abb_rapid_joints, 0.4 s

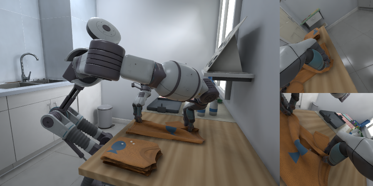R joints -41 113 62 94 134 -63 -82, 690 -369 22, 1 2 -100, -4 100 2, 7, tips 21 40 153, 30 65 156, 6 71 155. L joints 114 10 -89 117 79 -57 0, 421 -281 31, 0 -1 -100, 28 96 -1, 0, tips 20 -48 153, 30 -62 155, 7 -63 154. Torso joints 289. Base. Camera 430 -1160 358, 0 98 -19, 100 1 1
T_ROB_R: MoveAbsJ [-40.8,113.3,62.0,93.9,133.8,-62.9,-82.2], vmax, fine, tool0;
T_ROB_R: g_MoveTo 7.5;
T_ROB_R: Set_thumb [21.3,40.3,153.3];
T_ROB_R: Set_index [30.2,65.0,155.6];
T_ROB_R: Set_middle [5.8,71.4,154.7];
T_ROB_L: MoveAbsJ [113.8,10.0,-89.2,116.7,79.1,-56.6,-0.5], vmax, fine, tool0;
T_ROB_L: g_MoveTo 0.0;
T_ROB_L: Set_thumb [19.7,-47.9,153.3];
T_ROB_L: Set_index [29.6,-61.9,154.6];
T_ROB_L: Set_middle [7.0,-62.7,154.1];
Set_torso [288.6];
Set_base [0.0,0.0,0.0];

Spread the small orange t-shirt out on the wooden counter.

T_ROB_R: MoveAbsJ [-40.9,113.2,61.9,93.6,134.0,-63.0,-82.7], vmax, fine, tool0;
T_ROB_R: g_MoveTo 0.0;
T_ROB_R: Set_thumb [21.4,43.9,153.8];
T_ROB_R: Set_index [30.2,61.3,154.6];
T_ROB_R: Set_middle [5.7,62.8,154.5];
T_ROB_L: MoveAbsJ [113.7,10.0,-89.2,116.6,79.1,-56.5,-0.5], vmax, fine, tool0;
T_ROB_L: Set_thumb [25.8,-82.5,137.3];
T_ROB_L: Set_index [28.4,-38.4,142.9];
T_ROB_L: Set_middle [6.8,-51.9,148.1];
